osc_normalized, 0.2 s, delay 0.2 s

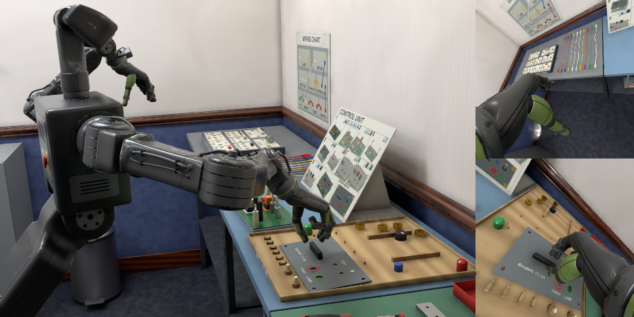R 485 -299 65, 4 -3 -100, 96 -27 5, 23, tips 15 28 124, 23 66 125, 6 66 125, -10 40 66, -21 39 60. L 299 501 321, 0 0 -100, -94 -35 1, 96, tips 15 12 123, 21 -106 124, 4 -106 125, -13 -107 122, -28 -104 102. Base. Camera -176 -1339 579, 40 88 -25, 90 -42 -5

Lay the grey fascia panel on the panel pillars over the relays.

[0.008, -0.037, -0.067, 0.000, 0.000, 0.000, 0.52, 0.000, 0.000, 0.000, 0.000, 0.000, 0.000, 0.000, 0.000, 0.000, 0.000, 0.000, 0.000, 0.000, 0.000, 0.000, -0.001, -0.002, 0.001, 0.000, 0.000, 0.000, -1.00, 0.000, 0.000, 0.000, 0.000, 0.000, 0.000, 0.000, 0.000, 0.000, 0.000, 0.000, 0.000, 0.000, 0.000, 0.000, 0.000, 0.000, 0.000]
